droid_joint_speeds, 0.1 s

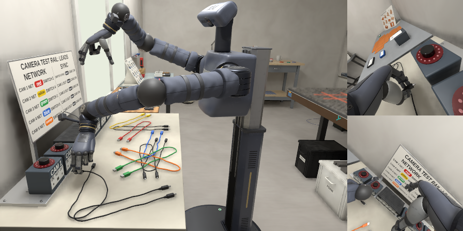R joints 110 12 -74 77 -109 98 -118, 588 5 425, 0 0 -100, 100 0 0, 96, tips 15 -12 123, 24 105 124, 6 106 125, -10 40 66, -21 39 60. L joints 89 20 -112 65 -113 92 -45, 650 243 63, 8 2 -100, -10 -99 -2, 8, tips 16 -36 124, 23 -58 125, 6 -59 125, -10 -43 56, -22 -42 50. Torso joints 676. Base. Camera 441 1111 544, -15 -94 -31, -99 15 1

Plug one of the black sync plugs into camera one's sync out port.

[0.01, -0.01, 0.00, 0.01, 0.00, 0.01, 0.02, 0.00, 0.000, 0.000, 0.000, 0.000, 0.000, 0.000, 0.000, 0.000, 0.000, 0.000, 0.000, 0.000, 0.000, 0.000, 0.000, -0.11, -0.24, 0.00, -0.54, 0.01, -0.09, -0.21, 1.00, 0.000, 0.000, 0.000, 0.000, 0.000, 0.000, 0.000, 0.000, 0.000, 0.000, 0.000, 0.000, 0.000, 0.000, 0.000, 0.000, 0.000, 0.000, 0.00]
